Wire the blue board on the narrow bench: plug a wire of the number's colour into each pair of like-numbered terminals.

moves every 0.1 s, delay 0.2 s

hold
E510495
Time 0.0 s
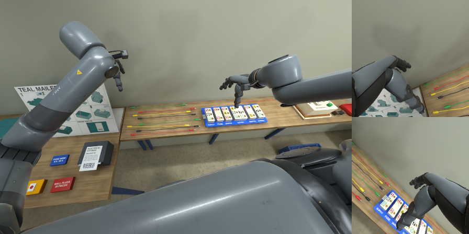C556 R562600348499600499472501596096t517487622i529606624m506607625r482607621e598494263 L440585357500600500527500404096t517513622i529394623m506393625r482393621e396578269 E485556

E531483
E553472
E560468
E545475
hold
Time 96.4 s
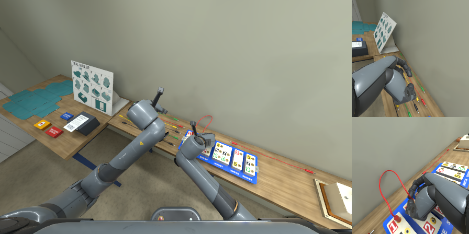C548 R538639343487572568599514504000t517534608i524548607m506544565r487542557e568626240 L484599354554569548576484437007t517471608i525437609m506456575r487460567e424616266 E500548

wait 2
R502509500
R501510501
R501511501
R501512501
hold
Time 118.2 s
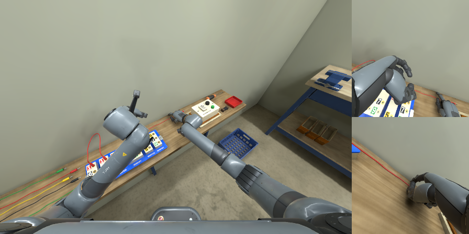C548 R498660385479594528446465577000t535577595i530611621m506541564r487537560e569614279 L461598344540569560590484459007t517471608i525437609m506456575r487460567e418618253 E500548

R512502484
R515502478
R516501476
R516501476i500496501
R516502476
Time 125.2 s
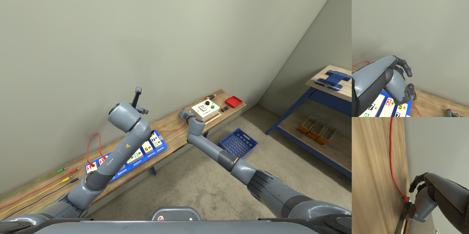C548 R519652389530568567419481556015t517525607i526568609m506544575r487541566e578614275 L460600351540569560590484459009t517471608i526436609m506456575r487460567e419618256 E500548

R501503500
R500504499
R499504499
R500503500
R500503500
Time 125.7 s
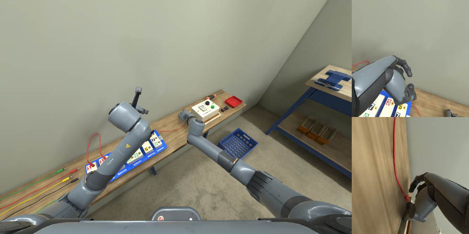C548 R519654389530568567419481556015t517525607i526568609m506544575r487541566e577614274 L460600351540570560590484459009t517471608i526436609m506456575r487460567e419618256 E500548

R500504500
R500504500
R500504500
R500500500
hold
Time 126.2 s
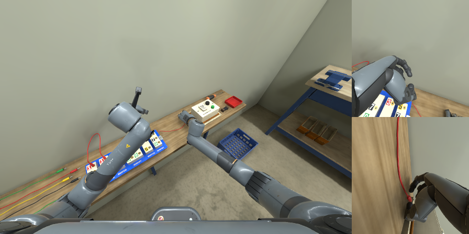C548 R519656390530568567419481556015t516525607i526568609m506544575r487541566e576615274 L460600351540569560590484459009t517471608i526436609m506456575r487460567e419618257 E500548

hold
hold
Rt501499501
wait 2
R500502500
Rt501504500i500496500
Rt501505500i500495500
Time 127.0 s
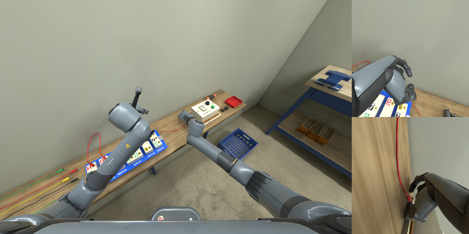C548 R519655390530568567419481556015t517524608i526568609m506544575r487541566e576615274 L460600351540569560590484459009t517471608i526436609m506456575r487460567e419618256 E500548

R501502500i500495500
Ri500495500
Ri499495500
R500502500t500502500i499495500
R500503500t500502500i500495500
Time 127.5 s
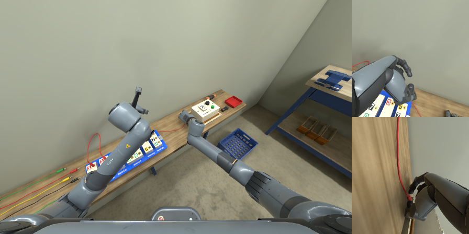C548 R519656390530568567419481556007t517529608i525562609m506544575r487541566e576615274 L460600351540569560590484459009t517471608i526436609m506456575r487460567e419618256 E500548

Rt500503500i500495500
R502504499t500503500i499495500
R502504499t500504500i500495500
Rt500504500i500495500
Rt500500499i500499499
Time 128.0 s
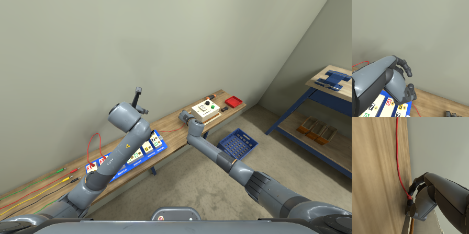C548 R519655390530568567419481556001t517532608i525557609m506544575r487541566e576615274 L460600351540569560590484459009t517471608i526436609m506456575r487460567e419618257 E500548

Rt501503498i500496497m500500498r500500499
Rt501506496i499493495m500500497r500500497
R502503500t501508496i499491495m500500497
Rm500500497r500500497
Rm500500497r500500497
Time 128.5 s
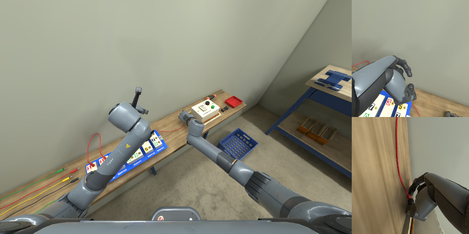C548 R519655390530568567419481556000t517534607i525556608m506544573r487541564e576615274 L460600351540569560590484459009t517471608i526436609m506456575r487460567e419618256 E500548

Rm500500497
Rm500500497r500500497
Rm500500497
Rm500500497r500501497
hold
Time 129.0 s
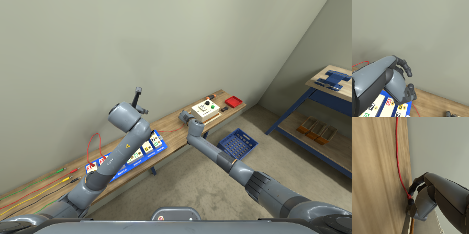C548 R519655390530568567419481556000t517534607i525556608m506544568r487541560e576615274 L460600351540569560590484459009t517471608i526436609m506456575r487460567e419618257 E500548

R502501500t503512495i499487493m500501498
R502493500t504520490i498480487r500501500
R502484500499502503500t505524485i498477482r500501499
R502476500498507510500m500500499
R503475500496512516500t506526484i498476480
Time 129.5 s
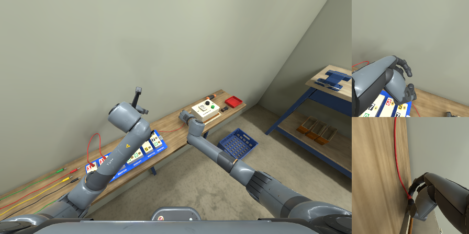C548 R519654389530569566420481556000t516535607i525555609m506545565r487542558e577615274 L460600351540569560590484459009t517471608i526436609m506456575r487460567e419618256 E500548

R502479499495514519500t505522488i498479484m500500498r500501499
R502484499494515520500t505518490i499482487m500500497r500501498
R503487499494516521500t504513493i499485490m500501498
R503487499495516521500t504512494i499486491
R503487499495515521500m500500501
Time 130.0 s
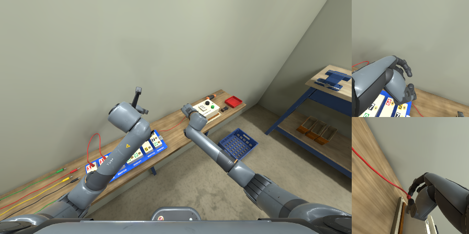C548 R520643389520582553444465575000t516535608i525555610m506545562r486544556e575616272 L460600351540569560590484459009t517471608i526436609m506456575r487460567e419618256 E500548

R504488499494515521500
R504488499494516521500r500500501e491502498
R504488499494516520500e500499501 L500500500499501501500
R504488499495515520500e505498503 L502499502497503505500
R504488499495515521500e503499502 L504498504495505509500
